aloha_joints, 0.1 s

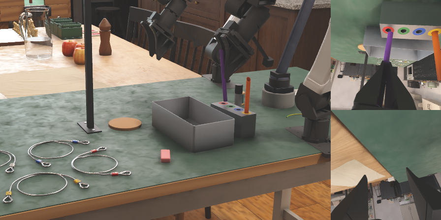R joints -2 -34 137 38 86 1, 303 -296 108, 63 5 -78, 0 100 6, 75. L joints 65 -18 120 61 132 61, 237 125 140, 69 10 -71, -7 100 7, 10. Camera 858 1437 505, -31 -90 -31, -95 32 2
[1.127, -0.312, 2.095, 1.072, 2.301, 1.059, 0.13, -0.037, -0.594, 2.397, 0.661, 1.497, 0.012, 1.00]

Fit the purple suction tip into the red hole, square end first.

[1.135, -0.316, 2.111, 1.047, 2.313, 1.062, 0.07, -0.037, -0.594, 2.397, 0.661, 1.497, 0.012, 1.00]
